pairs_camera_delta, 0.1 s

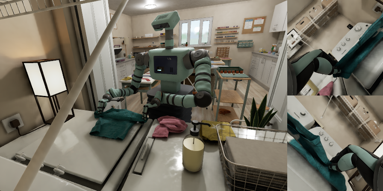R -293 112 944, -16 93 -33, -26 -36 -89, 0, tips 13 31 106, 18 41 105, 7 41 106. L 5 135 837, -30 91 -27, 45 39 80, 0, tips 13 -33 106, 19 -42 105, 3 -40 106. Base. Camera 470, -6 -93 -35

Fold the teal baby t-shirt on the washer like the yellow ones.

R: position x=-2 y=-7 z=-6 thumb thumb_x=+2 thumb_y=+27 thumb_z=-12 index index_x=-3 index_y=-16 index_z=-8 middle middle_x=-3 middle_y=-9 middle_z=-5 | L: position x=-2 y=-7 z=-6 thumb thumb_x=+3 thumb_y=-28 thumb_z=-13 index index_x=-3 index_y=+17 index_z=-8 middle middle_x=+1 middle_y=+10 middle_z=-5 | base forward=+0 left=+0 turn_left=+0.0
